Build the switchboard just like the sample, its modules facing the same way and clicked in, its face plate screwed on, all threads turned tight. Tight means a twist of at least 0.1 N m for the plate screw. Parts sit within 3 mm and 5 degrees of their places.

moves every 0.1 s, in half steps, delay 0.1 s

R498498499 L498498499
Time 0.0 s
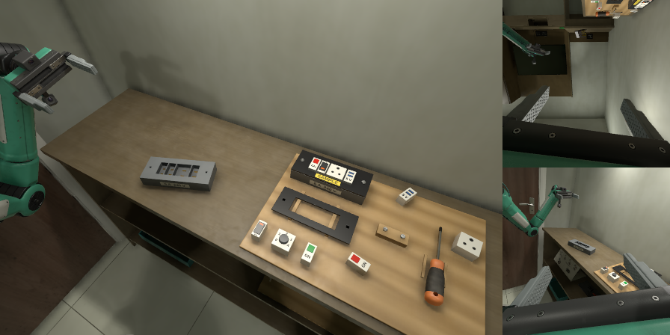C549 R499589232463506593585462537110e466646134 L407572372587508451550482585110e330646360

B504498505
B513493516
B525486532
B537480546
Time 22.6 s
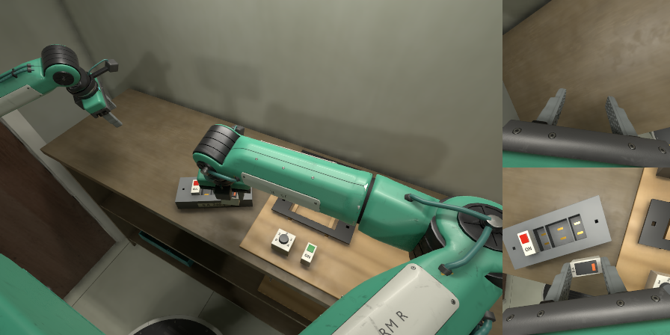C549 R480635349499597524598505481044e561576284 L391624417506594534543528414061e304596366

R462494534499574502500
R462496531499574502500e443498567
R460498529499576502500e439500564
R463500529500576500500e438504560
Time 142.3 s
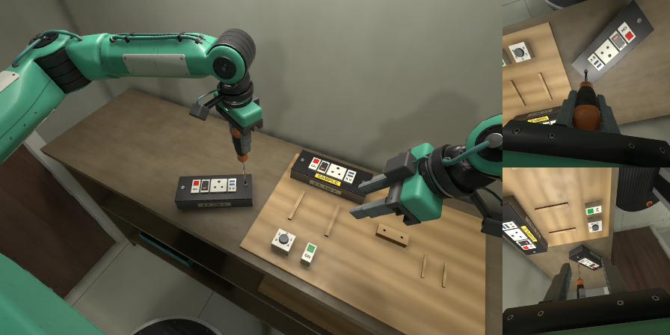C549 R543598318450582528451500413046e574563210 L491609365500600500441500581029e400562384

L494496498500398500500e498490499
L496498499500394500500
L497498500500396500500e503488497
L497498497500396500500
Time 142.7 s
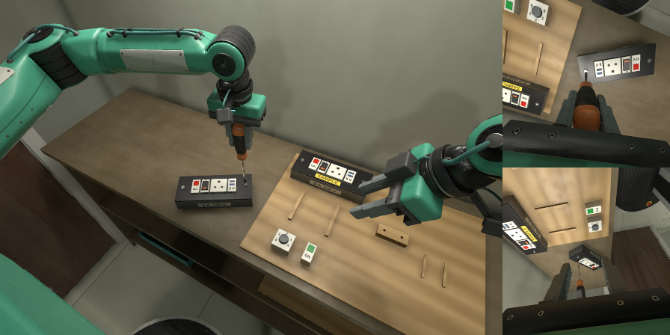C549 R543598318450582528451500413046e574563210 L490608365500600500403500523029e399560383

L497496497500394500500e501484496
L497498497500394500500
L498498499500394500500
L498498499500394500500e504486495
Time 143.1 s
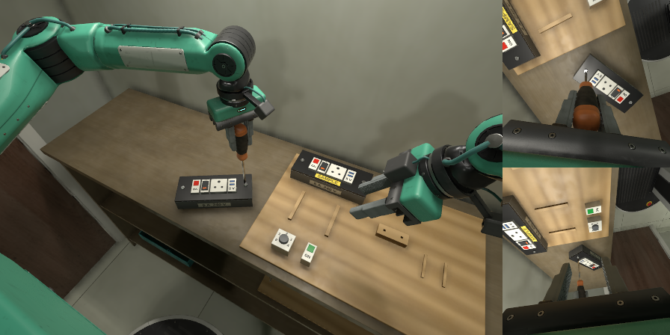C549 R543598318450582528451500413046e574563210 L490608365500600500415500447029e399556383

L497498497500394500500
L497498497500394500500e501484496
L498498499498394499500
L497496500500394500500e502482494
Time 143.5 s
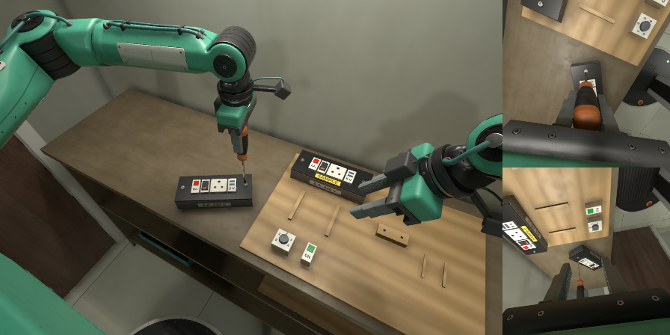C549 R543598318450582528451500413046e574563210 L491608364500600500480500402029e399553382

L497498500500394500500
L498498499500396500500e504482493
L498498499500394500500
L497496500500394500500e504480493
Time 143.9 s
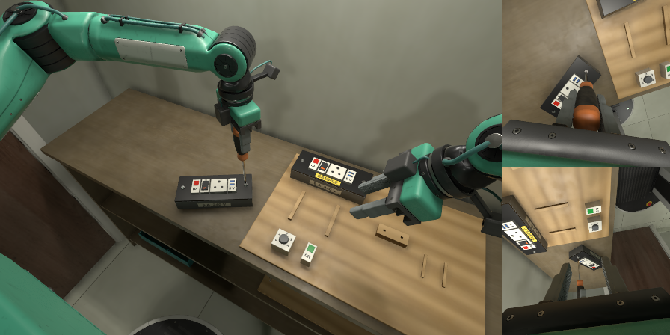C549 R543598318450582528451500413046e574563210 L491609364500600500556500417029e399549381

L497496500498394499500
L496498499500394500500e502480491
L497498500500394500500
L497498500500394500500e505476488
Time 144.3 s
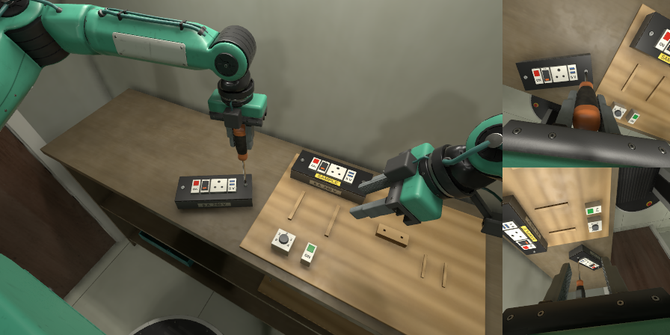C549 R543598318450582528451500413046e574563210 L491608365500600500598500482029e399544379

L497498500500394500500
L496498499500402500500
L498502499501438498500
L498508499
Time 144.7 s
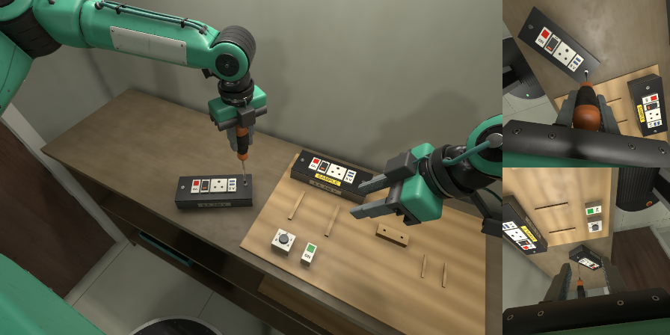C549 R543598318450582528451500413046e574563210 L491608365500600499582500557029e399539377

L496512499
L496510499500500500500
hold
hold
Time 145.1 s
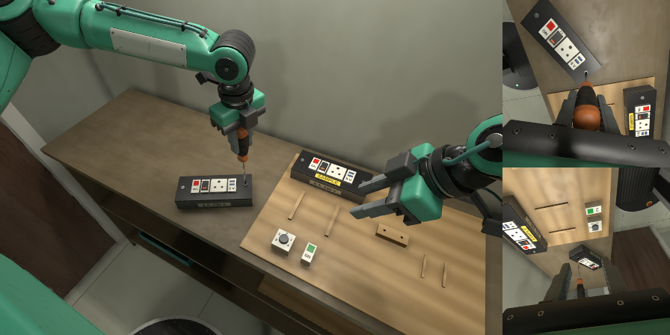C549 R543598318450582528451500413046e574563210 L491610365500600500576500564029e399539377

hold
L497506500500546500500e505512504
L496506499500590500500
L496506499500606500500e503532513
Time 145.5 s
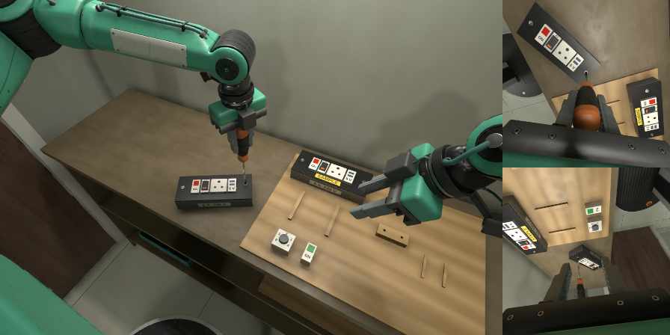C549 R543598318450582528451500413046e574563210 L491610365500600500589500546029e399539377

L496506499500608500500
L497506497500608500500e505528509
L497506497500610500500
L496506499500608500500e504528508
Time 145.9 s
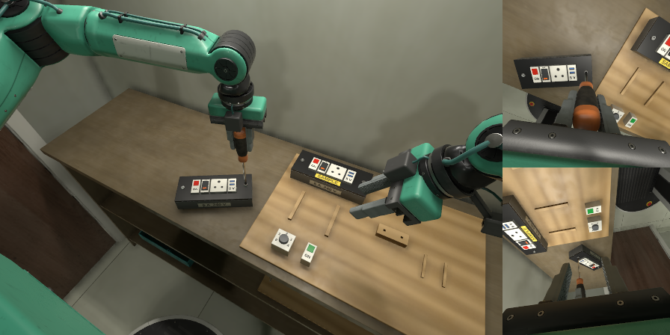C549 R543598318450582528451500413046e574563210 L491610364500600500595500468029e399545379

L496506499499608502500
L496506499499608502500e505528507
L496506499500608500500
L496506499500608500500e502526507
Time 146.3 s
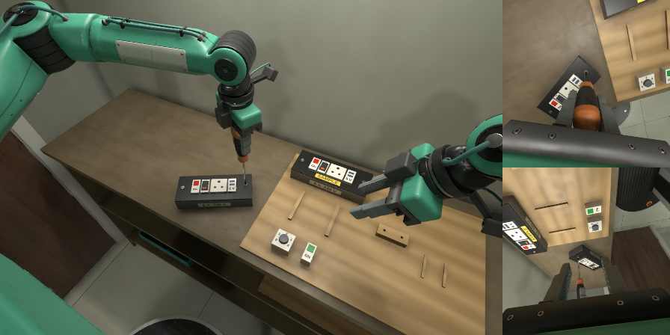C549 R543598318450582528451500413046e574563210 L491610364500600500543500410029e399549381

L496506499499608502500
L494506501499608502500e505520504
L494506501500610500500
L496506499500608500500
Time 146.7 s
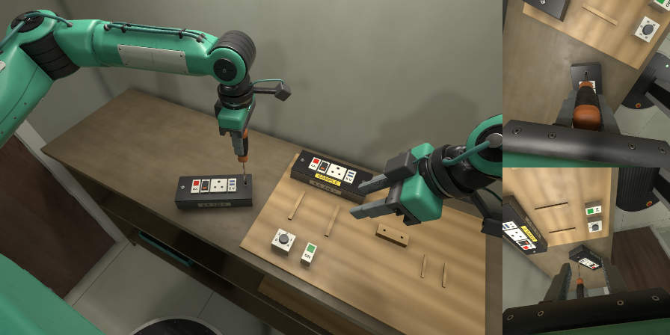C549 R543598318450582528451500413046e574563210 L490610364500600500465500406029e399553382

L497506500500608500500e505522504
L497506500499608502500
L497506500500608500500e503518503
L496506499500608500500
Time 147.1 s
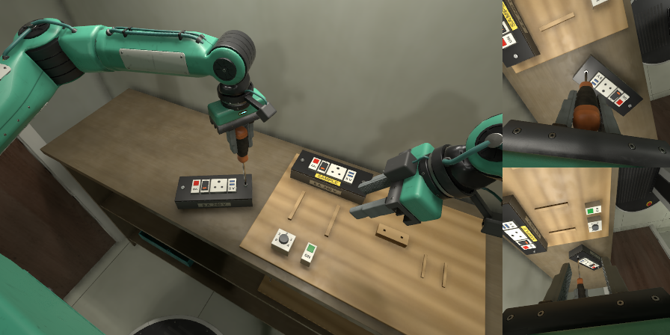C549 R543598318450582528451500413046e574563210 L490610365500600500408500460029e399557383

L494506501500610500500
L496506502500608500500e503518503
L497506500500608500500
L497506500500608500500e504516501
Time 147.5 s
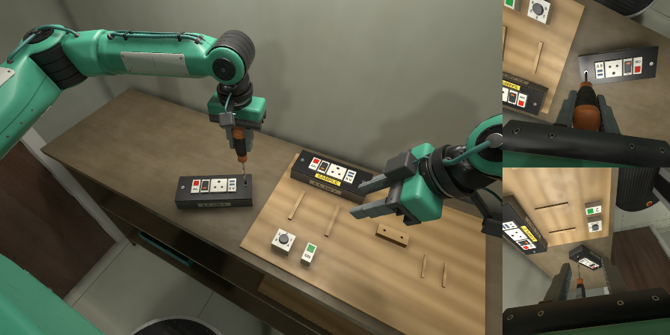C549 R543598318450582528451500413046e574563210 L490610365500600500408501538029e399560384

L497504500500602500500
L497496500500564500500
L496486499
L496486499500490500500
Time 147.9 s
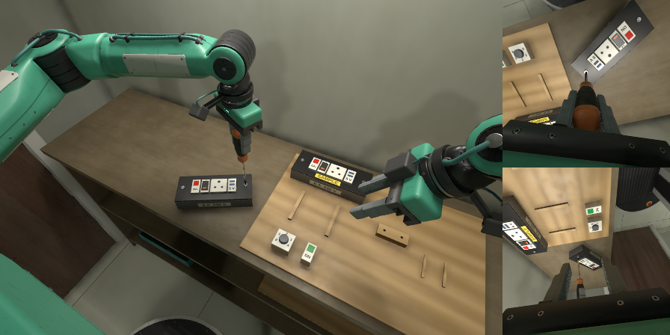C549 R543598318450582528451500413046e574563210 L490610365500600500444500583029e399562384

L497490497500472500500
L497496497500466500500e505490497
L497498500500466500500
L496498499500464500500
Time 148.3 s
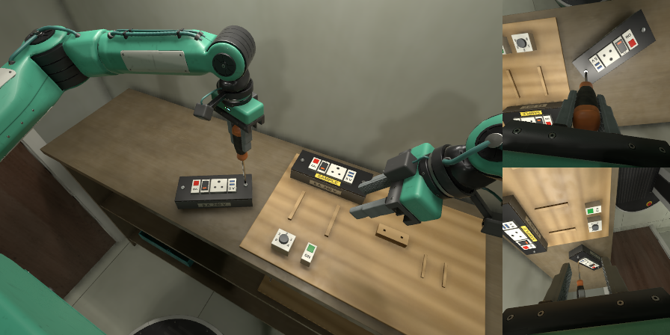C549 R543598318450582528451500413046e574563210 L490608365500600500428500570029e399561384

L496498499500460500500
L497498497500436500500
L498498499500410500500e503488497
L498498499500396500500
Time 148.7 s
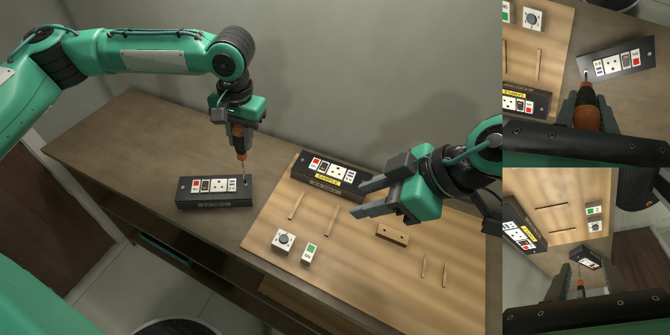C549 R543598318450582528451500413046e574563210 L490609365500600500406500534029e399560383

L497496497500394500500
L497498497500396500500e504486495
L496498499500396500500
L497498497500394500500e501484496
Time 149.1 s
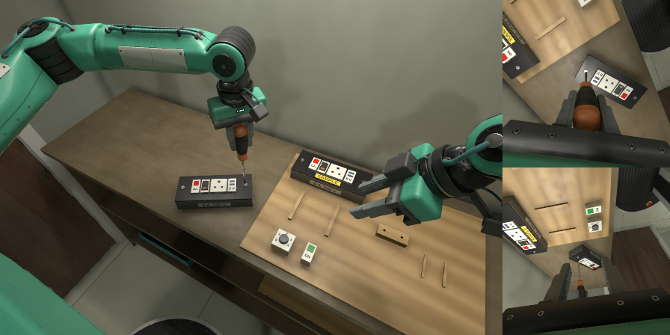C549 R543598318450582528451500413046e574563210 L490609365500600500409500458029e399557383

L497498497500394500500
L498498499500394500500e505484494
L498498499500392500500
L497498500500392500500e502484494
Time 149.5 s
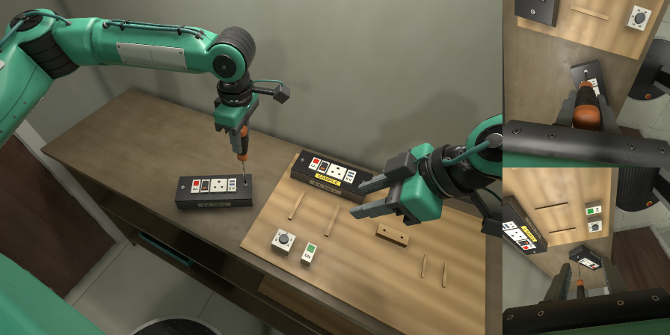C549 R543598318450582528451500413046e574563210 L490609364500600500468500405029e399553382

L497498500498396499500
L497496500498394499500e502482494
L497496500500394500500
L498498499500394500500
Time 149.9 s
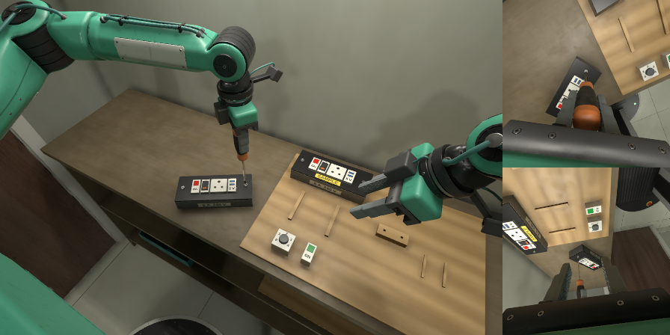C549 R543598318450582528451500413046e574563210 L490608365500600500546500411029e399549381

L498498499500396500500e505480491
L497498500500394500500
L497496500500394500500e503476490
L496498499500394500500
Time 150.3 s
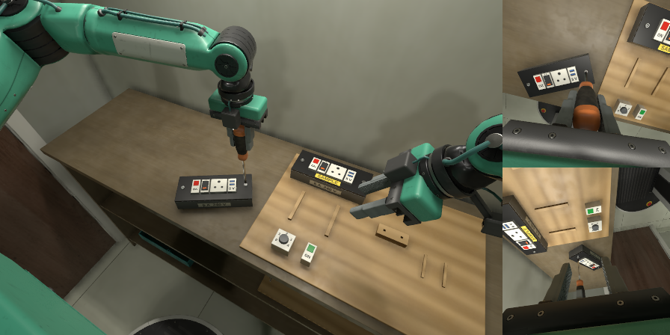C549 R543598318450582528451500413046e574563210 L491609365500600500596500471029e399544379

L497498500500394500500
L498498499500394500500e505478488
L497498500501402498500
L496502499501440498500
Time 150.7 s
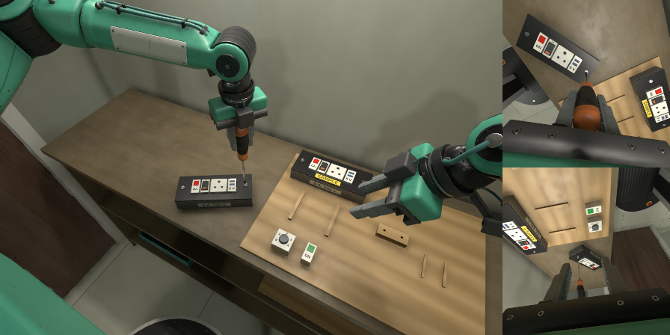C549 R543598318450582528451500413046e574563210 L491608365500600500588500548029e399539377

L496508499500478500500
L497510500
L497510500
hold
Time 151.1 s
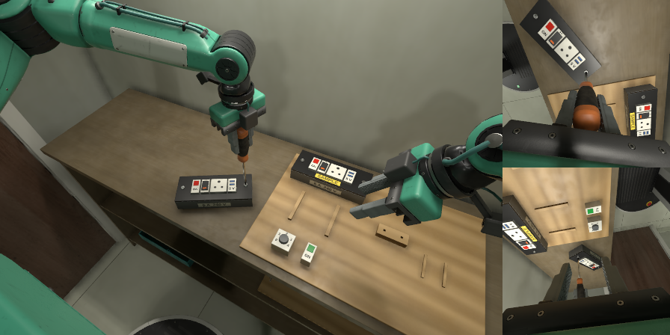C549 R543598318450582528451500413046e574563210 L491610365500600500578500563029e400538376

hold
hold
L497506500500546500500e505512504
L498506499500590500500
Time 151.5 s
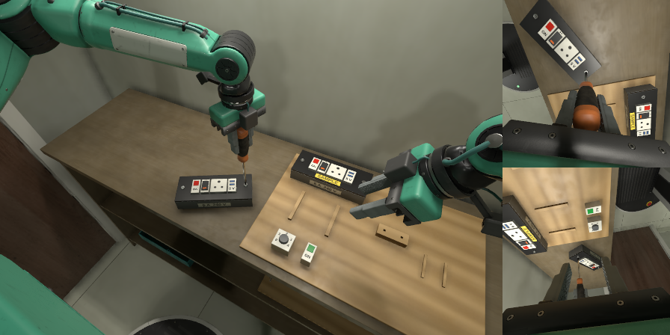C549 R543598318450582528451500413046e574563210 L491610365500600500580500560029e400538376

L498506499500606500500
L497506500500608500500e501530511
L496506499498608499500
L496506499500608500500e502528510
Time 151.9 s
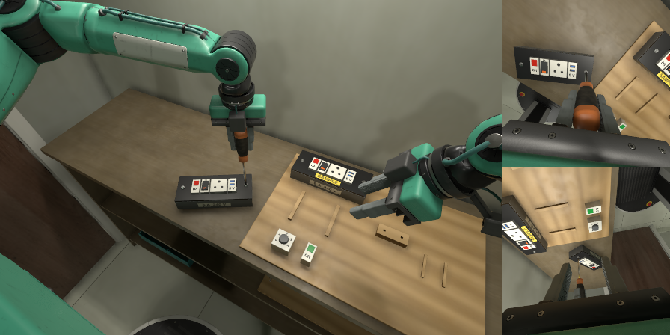C549 R543598318450582528451500413046e574563210 L491610365500600500599500486029e399543378

L497506497500608500500
L496506499500608500500e504528508
L496506499500608500500
L496506499500608500500e502526507
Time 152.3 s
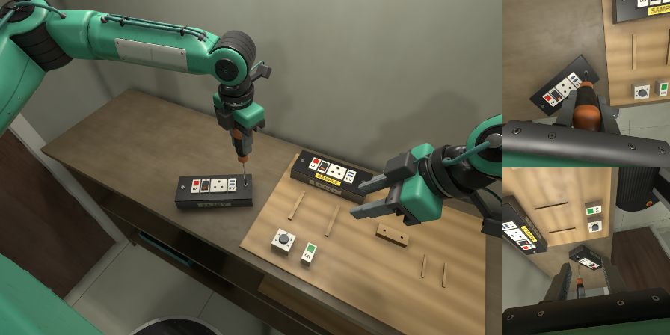C549 R543598318450582528451500413046e574563210 L491610364500600500558500419029e399548380

L496506499500608500500
L496506499500610500500e502526507
L497506500500608500500
L497506500500608500500e505520504
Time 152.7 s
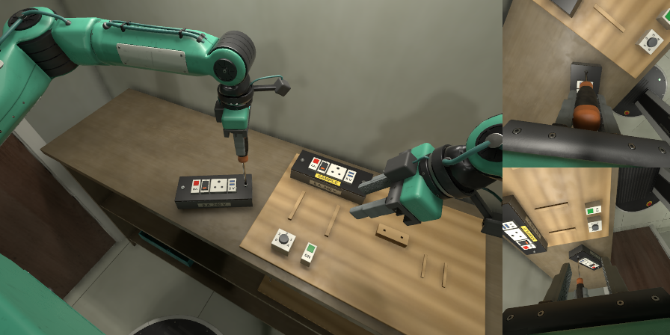C549 R543598318450582528451500413046e574563210 L491610364500600500482500402029e399552382

L497506500500608500500
L496506499500610500500
L496506499500610500500e502520504
L497506500500608500500
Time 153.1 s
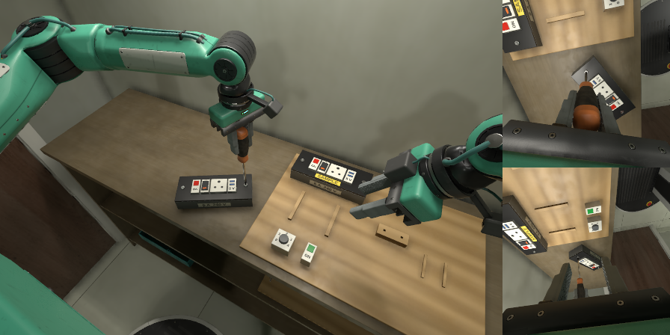C549 R543598318450582528451500413046e574563210 L491610364500600500417500445029e399556383

L497506500500608500500
L497506500500608500500e503518503
L497506500500608500500
L497506500500608500500e504514501
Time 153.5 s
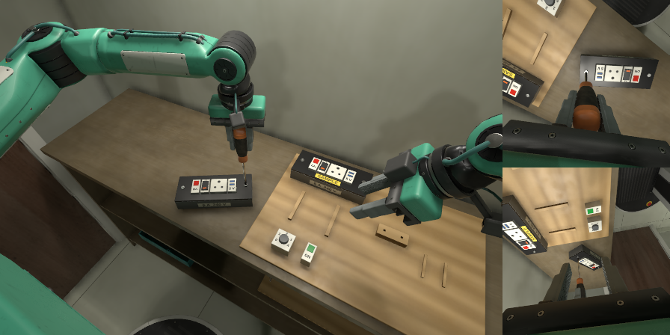C549 R543598318450582528451500413046e574563210 L491610365500600500402500521029e399559383

L497506500500608500500
L497504500500602500500
L497496500500566500500
L496486499500516500500
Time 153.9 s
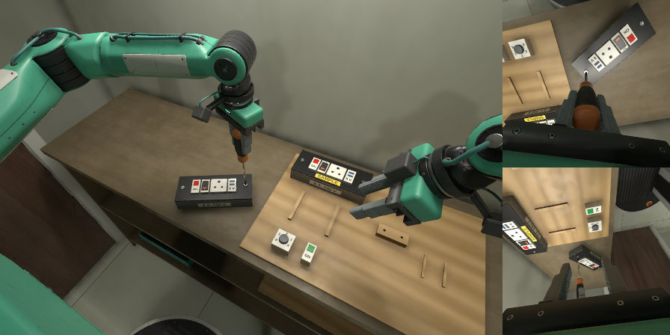C549 R543598318450582528451500413046e574563210 L491610365500600500442500582029e400562384

L496486499500460500500e500484497
L497490497500416500500e501480496
L497496497500398500500e503488497
L497498497500396500500
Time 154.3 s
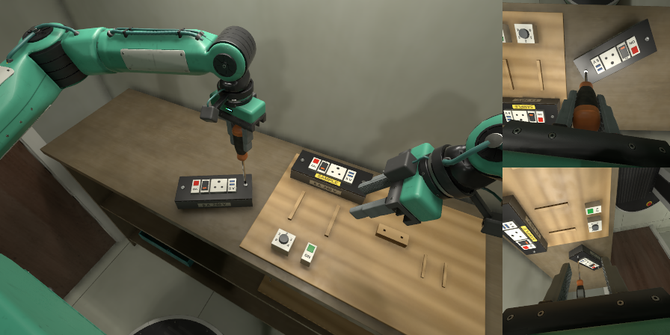C549 R543598318450582528451500413046e574563210 L490609365500600500416500554029e399559383

L496498499500396500500
L496498499500400500500e504484495
L497498497500424500500
L498498499500450500500
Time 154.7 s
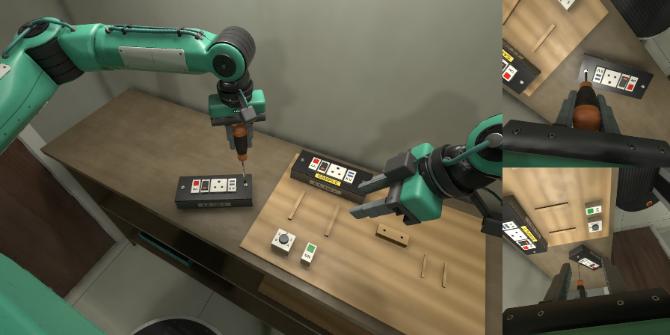C549 R543598318450582528451500413046e574563210 L490609365500600500402500482029e399557383

L497498500500462500500
L497498500500464500500
L496498499500466500500
L497498497500462500500
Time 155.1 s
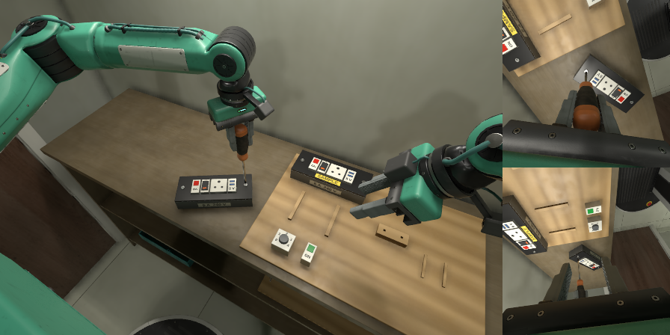C549 R543598318450582528451500413046e574563210 L490609365500600500411500454029e399556383

L497498497500436500500e504488495
L497498497500408500500
L498496499500398500500
L498498499500394500500e505482494
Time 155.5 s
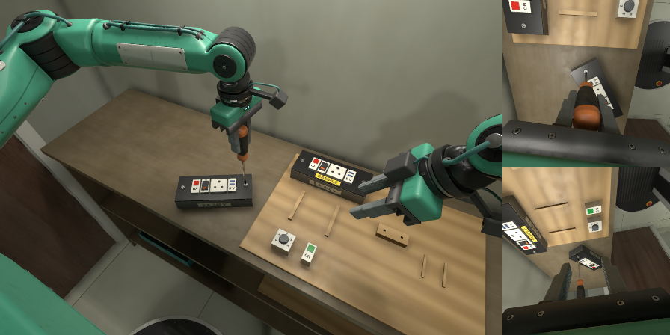C549 R543598318450582528451500413046e574563210 L490609364500600500448500415029e399553382

L498498499500394500500
L498498499500394500500e502482494
L497498500500394500500
L497498500500394500500e502478491
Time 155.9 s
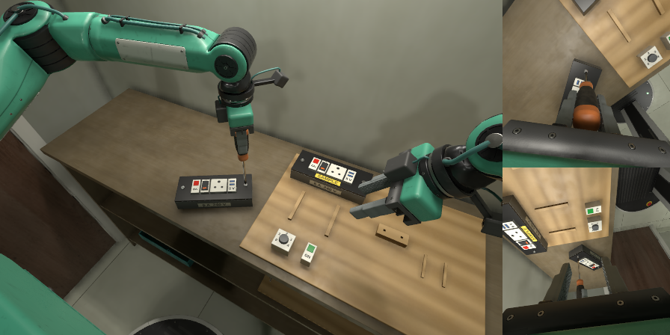C549 R543598318450582528451500413046e574563210 L491609364500600500525500403029e399549381

L497498500500394500500
L497496500500394500500
L498496499500394500500e502480491
L497498500500394500500
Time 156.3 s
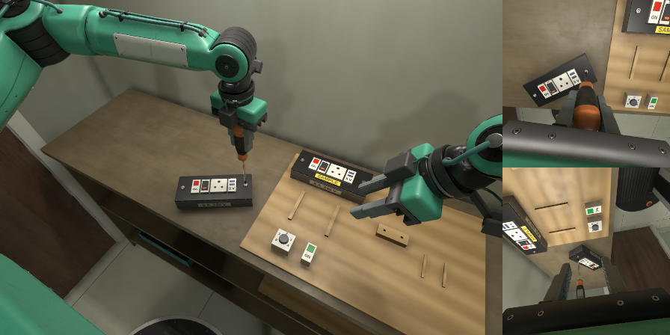C549 R543598318450582528451500413046e574563210 L491609365500600500587500450029e399545379

L497498500501394498500e503476490
L497498500501394498500
L497496497500394500500e506476487
L497498497500402500500
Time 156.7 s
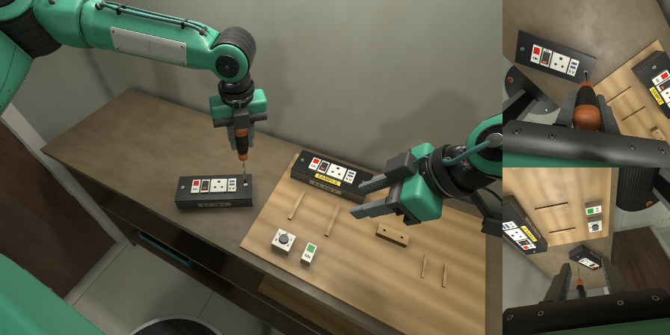C549 R543598318450582528451500413046e574563210 L491609365500600500596500528029e399539377

L497504500500440500500
L497508500500478500500
L497510500
L496508499
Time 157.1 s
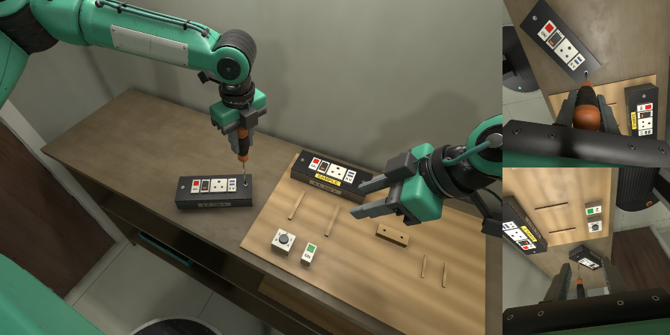C549 R543598318450582528451500413046e574563210 L491610365500600500579500561029e400537376

L496506499
hold
hold
L497506500500546500500e503514505
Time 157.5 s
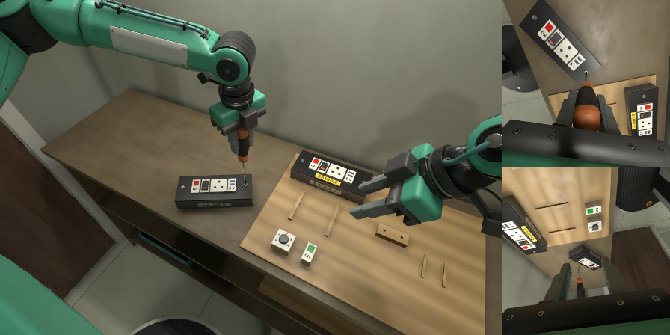C549 R543598318450582528451500413046e574563210 L491610365500600500579500561029e400537376

L496506499500590500500
L496506499500606500500e501534514
L496506499500608500500
L496506499500608500500e501530511
